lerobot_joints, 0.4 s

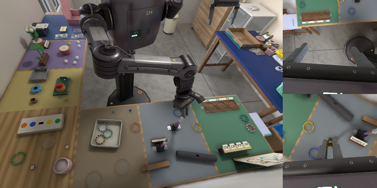R joints 92 11 -97 83 -70 -20 -32, 581 35 198, 44 9 -89, 20 -98 0, 12. L joints 62 137 -27 129 -77 48 -100, 285 422 456, 41 -14 -90, -48 -88 -8, 110. Torso joints 779. Base. Camera 705 -348 794, -46 33 -82, 48 87 8
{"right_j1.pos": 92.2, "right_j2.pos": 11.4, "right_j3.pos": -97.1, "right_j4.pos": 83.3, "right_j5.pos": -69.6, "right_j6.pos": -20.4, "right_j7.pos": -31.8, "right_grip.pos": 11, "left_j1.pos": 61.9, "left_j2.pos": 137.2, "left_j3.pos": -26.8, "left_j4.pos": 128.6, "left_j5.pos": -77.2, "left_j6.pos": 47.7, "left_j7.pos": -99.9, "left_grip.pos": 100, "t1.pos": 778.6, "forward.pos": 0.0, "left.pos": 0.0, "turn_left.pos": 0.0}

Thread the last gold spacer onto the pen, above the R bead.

{"right_j1.pos": 92.1, "right_j2.pos": 11.5, "right_j3.pos": -97.3, "right_j4.pos": 83.4, "right_j5.pos": -69.4, "right_j6.pos": -20.6, "right_j7.pos": -31.8, "right_grip.pos": 0, "left_j1.pos": 61.9, "left_j2.pos": 137.2, "left_j3.pos": -26.8, "left_j4.pos": 128.6, "left_j5.pos": -77.2, "left_j6.pos": 47.7, "left_j7.pos": -99.9, "left_grip.pos": 100, "t1.pos": 778.6, "forward.pos": 0.0, "left.pos": 0.1, "turn_left.pos": 0.0}
